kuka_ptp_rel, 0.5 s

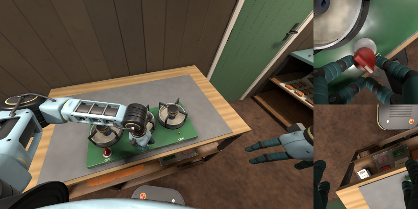R joints 94 107 -84 144 -83 97 127, 274 -349 219, -1 0 -100, 0 100 0, 112, tips 19 -66 131, 19 66 131, -19 66 131, -19 -66 131. L joints 73 42 -94 130 -110 86 -22, 316 96 87, 0 0 -100, -36 -93 0, 26, tips 18 19 131, 19 -23 131, -19 -5 130, -19 5 130. Torso joints 735. Base. Camera 129 7 610, 63 7 -77, 11 -99 0

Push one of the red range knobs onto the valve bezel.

L: PTP_REL {A1 -1.52, A2 -0.96, A3 -1.51, A4 -1.84, A5 -2.47, A6 -1.22, A7 0.11}
L: GRIP(10.7)
